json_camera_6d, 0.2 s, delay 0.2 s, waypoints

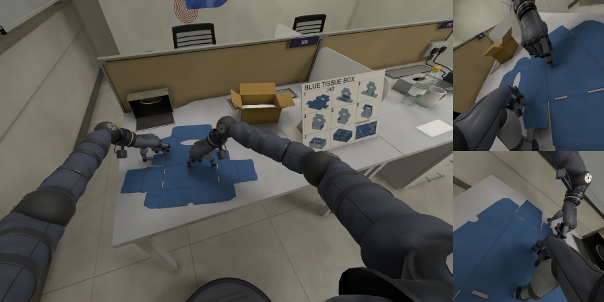R -102 61 742, 0 66 75, -100 2 -1, 54, tips 17 0 125, 14 94 125, 6 44 73, -10 41 65, -22 40 58. L -293 26 782, 7 64 77, -86 43 -28, 30, tips 14 -15 108, 16 -77 108, 6 -44 74, -10 -40 66, -21 -39 59. Base. Head -12 48. Camera 606, 0 -67 -74
{"right": {"position": [-0.102, 0.061, 0.742], "rotation": [0.022, 0.747, -0.664, -1.000, 0.016, -0.015], "gripper": 0.054, "thumb": [0.017, 0.000, 0.125], "index": [0.014, 0.094, 0.125], "middle": [0.006, 0.044, 0.073], "ring": [-0.010, 0.041, 0.065], "little": [-0.022, 0.040, 0.058]}, "left": {"position": [-0.293, 0.026, 0.782], "rotation": [0.503, 0.642, -0.578, -0.862, 0.426, -0.276], "gripper": 0.030, "thumb": [0.014, -0.015, 0.108], "index": [0.016, -0.077, 0.108], "middle": [0.006, -0.044, 0.074], "ring": [-0.010, -0.040, 0.066], "little": [-0.021, -0.039, 0.059]}, "base": [0.000, 0.000, 0.000], "head": [-0.215, 0.837]}

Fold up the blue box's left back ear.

{"right": {"position": [-0.097, 0.070, 0.752], "rotation": [0.024, 0.741, -0.671, -1.000, 0.019, -0.014], "gripper": 0.058, "thumb": [0.015, -0.003, 0.124], "index": [0.015, 0.096, 0.126], "middle": [0.006, 0.044, 0.072], "ring": [-0.010, 0.041, 0.064], "little": [-0.021, 0.040, 0.058]}, "left": {"position": [-0.279, 0.012, 0.771], "rotation": [0.509, 0.639, -0.576, -0.858, 0.424, -0.288], "gripper": 0.029, "thumb": [0.017, -0.017, 0.106], "index": [0.016, -0.077, 0.108], "middle": [0.006, -0.044, 0.074], "ring": [-0.010, -0.040, 0.066], "little": [-0.021, -0.039, 0.059]}, "base": [0.000, 0.000, 0.000], "head": [-0.217, 0.837]}
